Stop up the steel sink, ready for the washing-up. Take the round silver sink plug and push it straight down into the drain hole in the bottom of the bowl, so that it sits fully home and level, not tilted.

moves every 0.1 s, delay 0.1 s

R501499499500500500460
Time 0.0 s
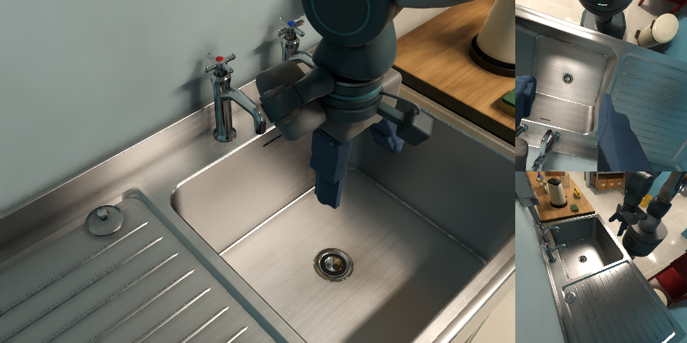C547 R521614346500600501425500434090e592509298

R497500501500500500460
R490502504500499501460
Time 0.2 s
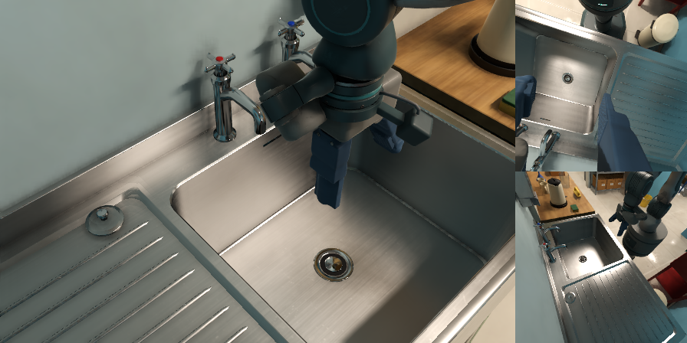C547 R521614346500600501425500434090e592509298

R480505509501498501460
R471507513502497502500
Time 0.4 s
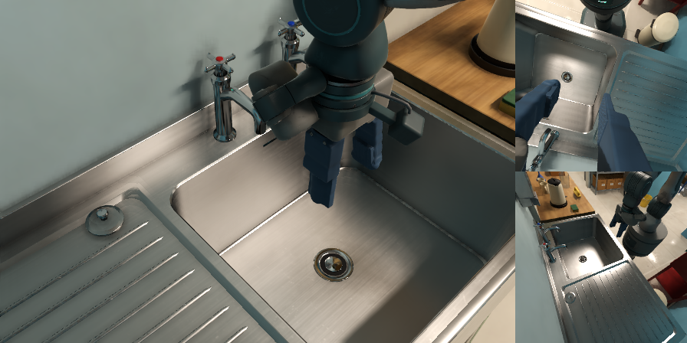C547 R518615347499600501426500433052e591510299

R462510516502496503500
R456511518502495504500
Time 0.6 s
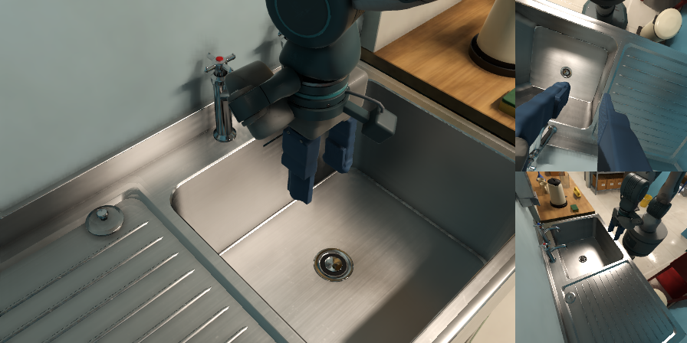C547 R511617350498600502427500431046e586511302

R452512519503495504500
R451512520503494505500
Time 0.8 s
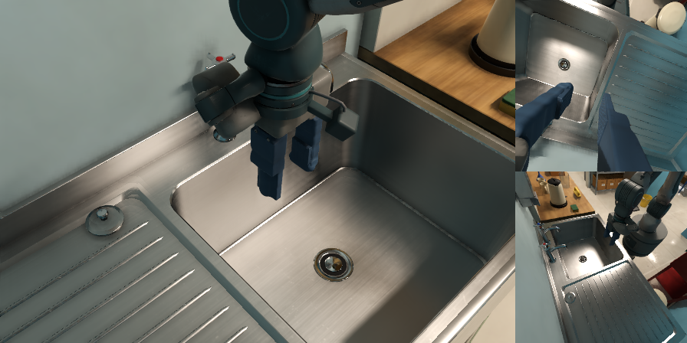C547 R502619354496600503430499429046e579514305

R451513520503493506500
R452513521504493506500
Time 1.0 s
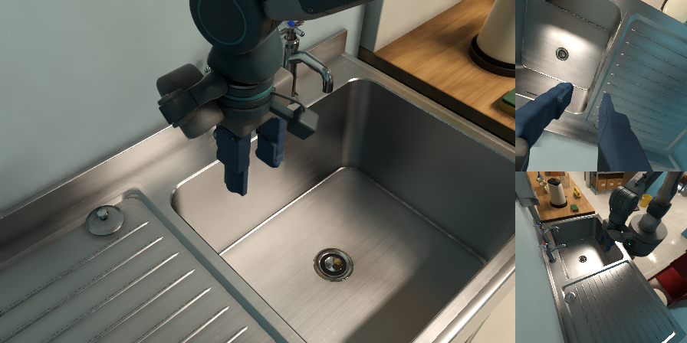C547 R491622359493600505433499426046e572518309

R452513520504493506500
R451514520504492506500
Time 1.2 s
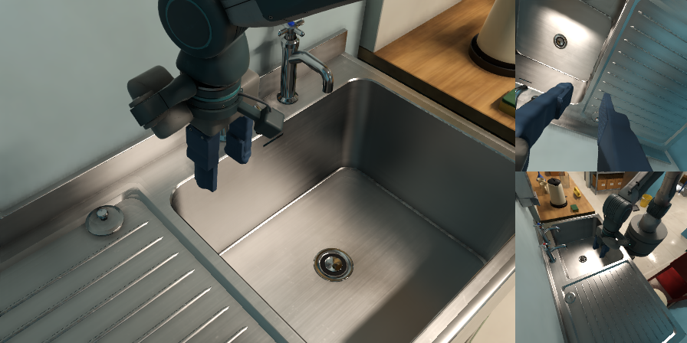C547 R481625363490599507437499422046e565522313

R452515520504492507500
R452517520504492507500
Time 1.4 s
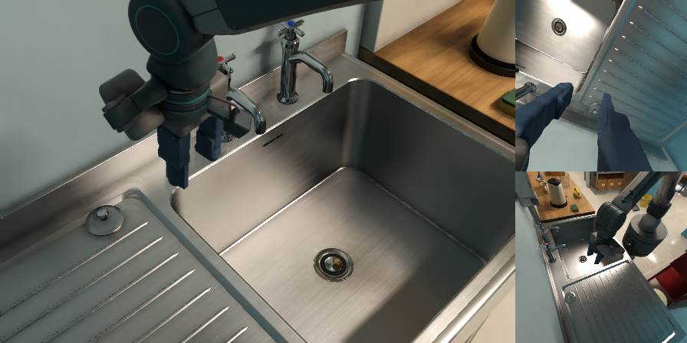C547 R471628367486599508442498419046e558527316

R454519520504492507500
R454521520504492506500
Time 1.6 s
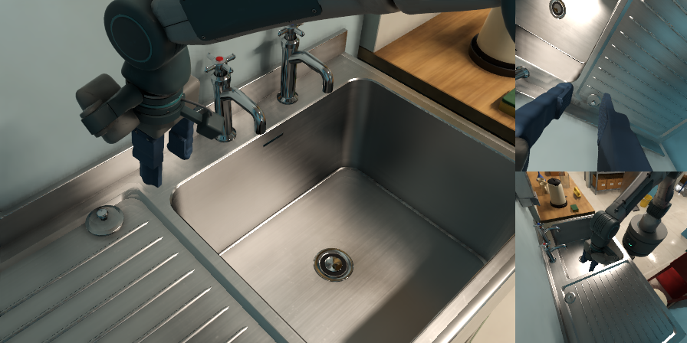C547 R461632371481598510446498416046e552533319

R456524519504493506500
R458527518504494506500
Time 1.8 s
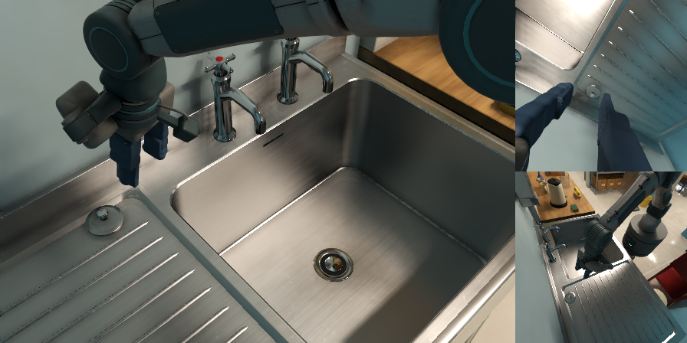C547 R452637375478597511451499413046e546540322

R461532517504494506500
R464536515503495505500
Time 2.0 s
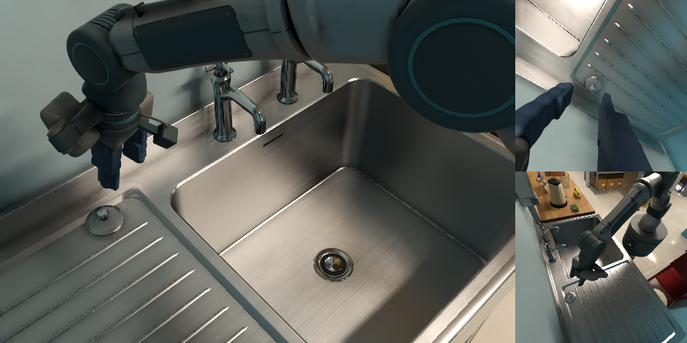C547 R441645380473596512456499410046e537553327

R471537512503495504500
R479534509502496504500
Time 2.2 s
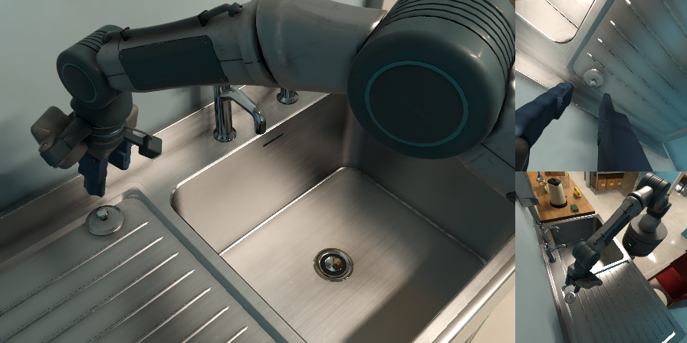C547 R436651382472595513458499409046e534558328

R487528506502498504500
R493523504501499503500
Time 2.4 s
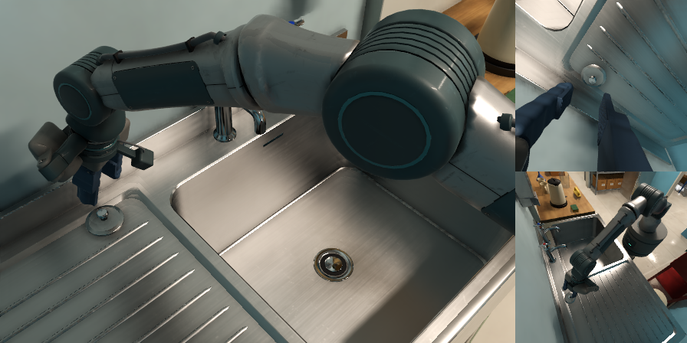C547 R432658384469594513461500408046e531565330

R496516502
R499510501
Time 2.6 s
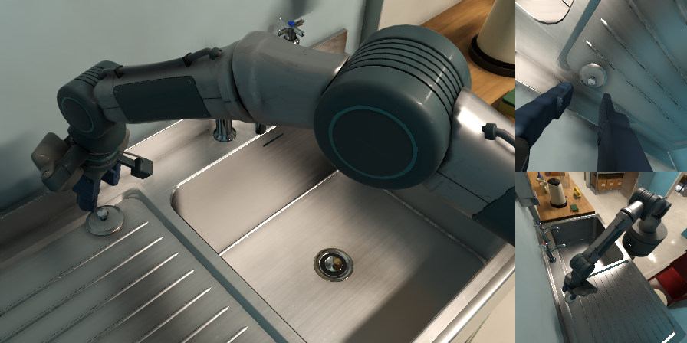C547 R430663384468594513461500408046e529569331

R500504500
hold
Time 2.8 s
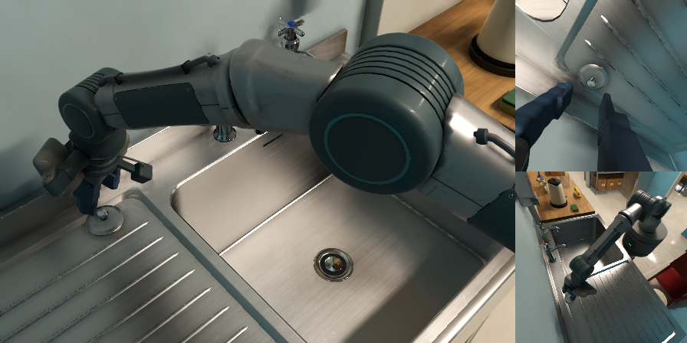C547 R430665384468594513461500408046e529571331

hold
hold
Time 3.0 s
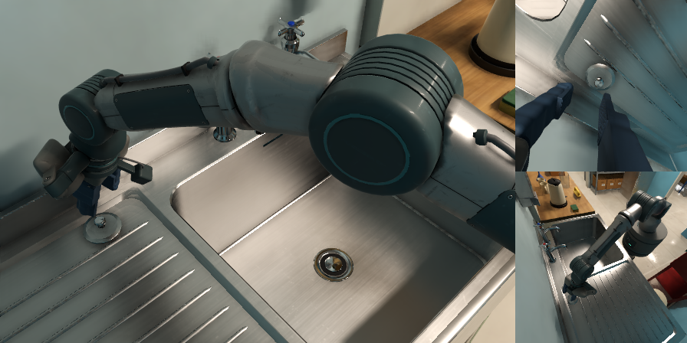C547 R429665384467594513461500408046e529572331

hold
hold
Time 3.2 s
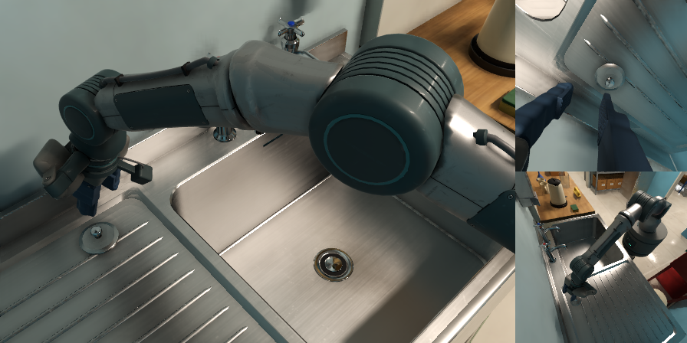C547 R429665384467594513461500408046e529572331

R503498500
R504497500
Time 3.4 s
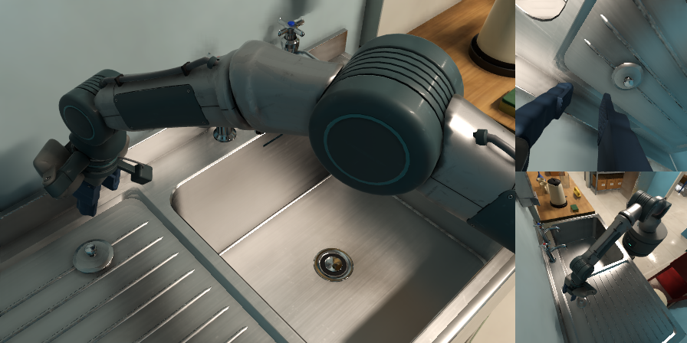C547 R429665384467594513461500408046e529572331

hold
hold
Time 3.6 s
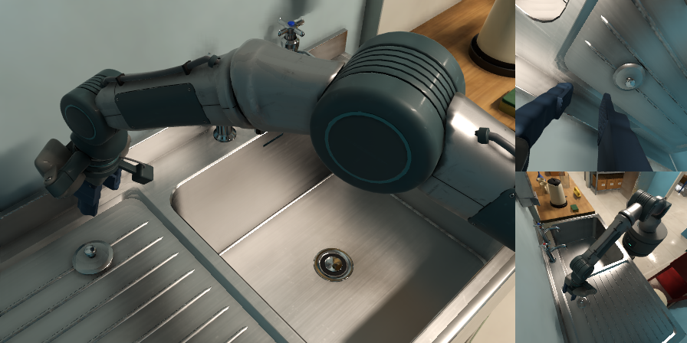C547 R430665384467594513461500408046e529571331

R502498499
hold
R501499497
R500500491
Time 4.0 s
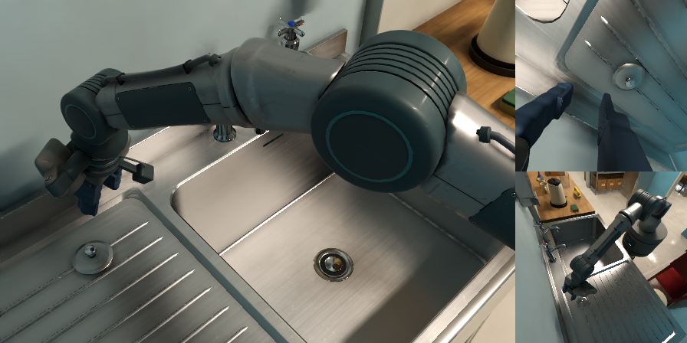C547 R430665384467594513461500408046e529571331

R498502483
R495504474
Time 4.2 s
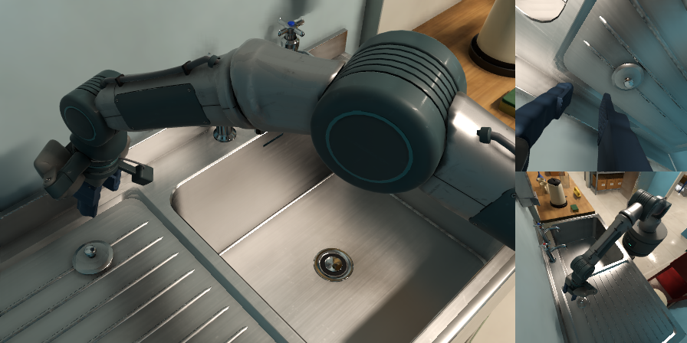C547 R430665383467594513461500408046e529570330

R494507469
R494509468
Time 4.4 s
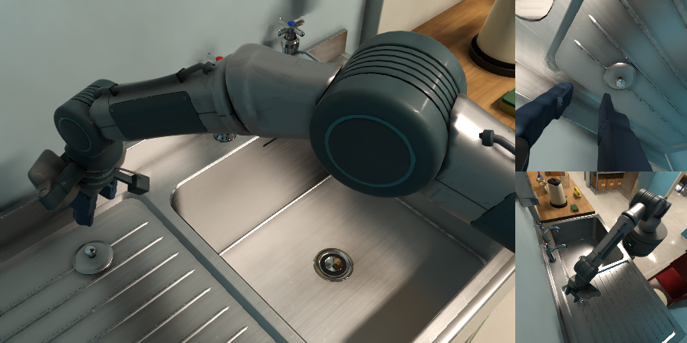C547 R428666378467594513461500408046e528569328

R495510473
R497514483
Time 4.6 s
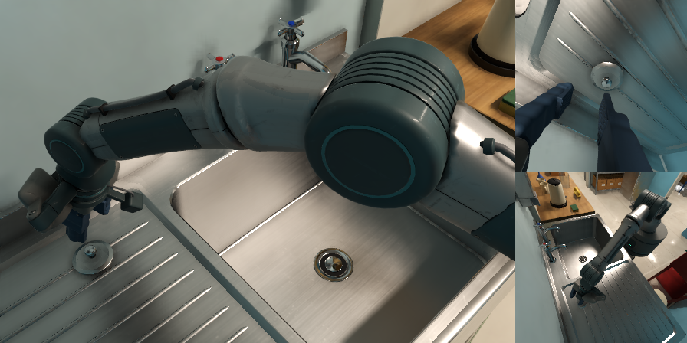C547 R427668372467594514461500408046e527569325

R500517493500500500500
R503517500
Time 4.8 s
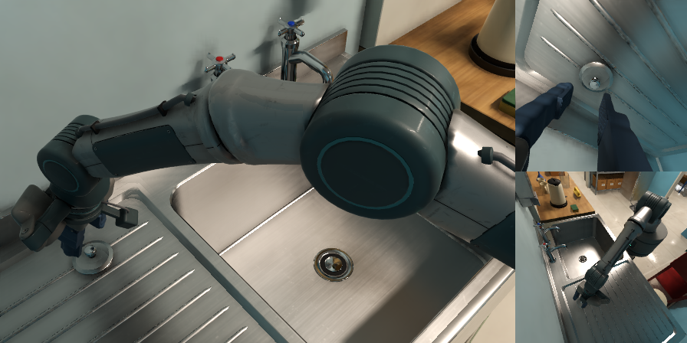C547 R426671367467594514461500408046e525569323

R503513503500500500488
R504509504
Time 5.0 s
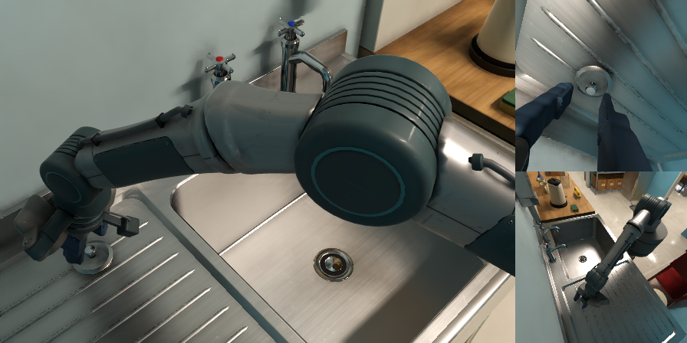C547 R426676368468594514461500408046e524572324

R503506504
R503502502
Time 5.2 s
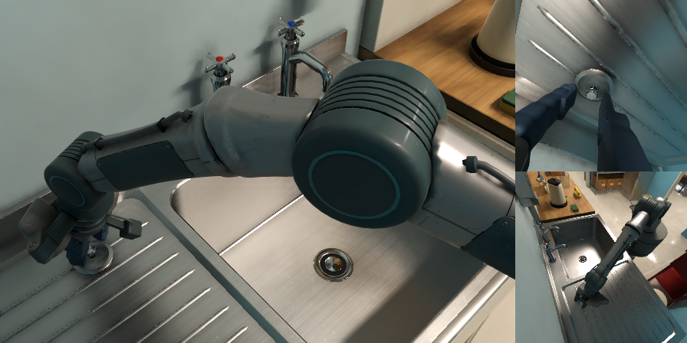C547 R426677368468594514461500408034e524573324

hold
hold
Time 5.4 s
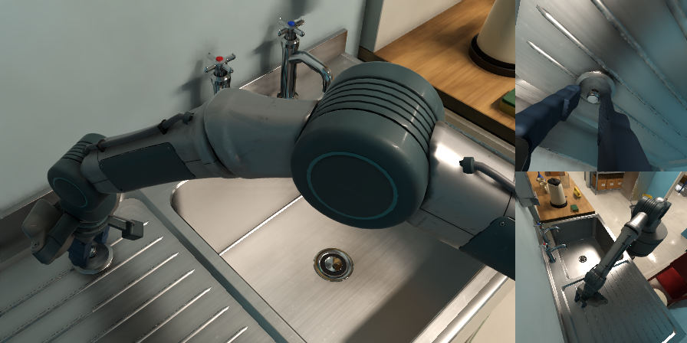C547 R426679369468594514461500408034e524574324

hold
hold
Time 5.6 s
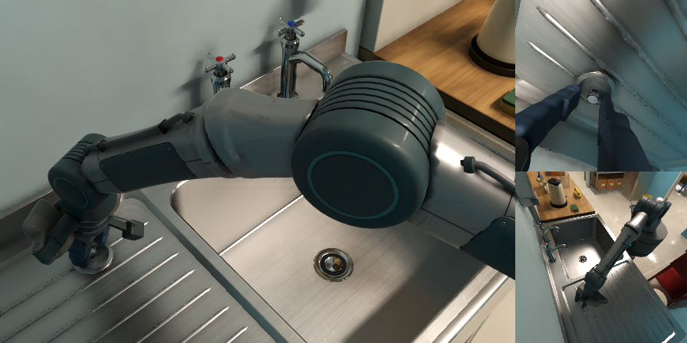C547 R426678369468594514461500408034e524574324

hold
R502498500500500500466
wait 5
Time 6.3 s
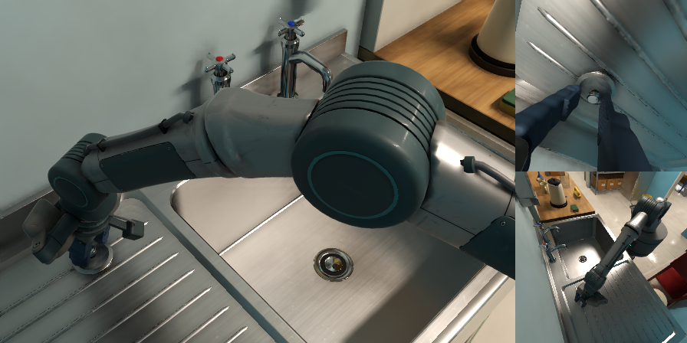C547 R426678369468594514461500408034e524574324

hold
hold
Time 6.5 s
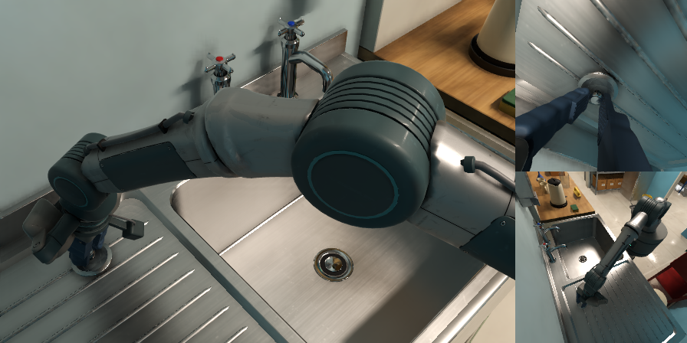C547 R426678369468594514461500408019e524574324

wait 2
R501492500
R502484500
